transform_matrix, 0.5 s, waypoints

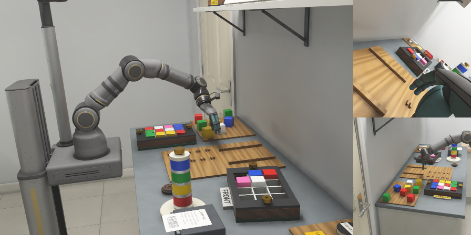R 573 -36 1011, 12 -17 -98, 1 -98 18, 62, tips 13 2 105, 18 76 106, 3 76 105. Base. Camera 221 -1433 1493, 13 95 -28, 99 -16 -7
matrix: 0.993 0.015 0.118 0.573 0.036 -0.984 -0.175 -0.036 0.114 0.178 -0.977 1.011; gripper: 0.062; thumb: 0.013 0.002 0.105; index: 0.018 0.076 0.106; middle: 0.003 0.076 0.105
base: 0.000 0.000 0.000

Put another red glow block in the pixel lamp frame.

matrix: 0.832 0.539 0.132 0.579 0.551 -0.829 -0.092 0.148 0.060 0.150 -0.987 1.010; index: 0.018 0.077 0.106
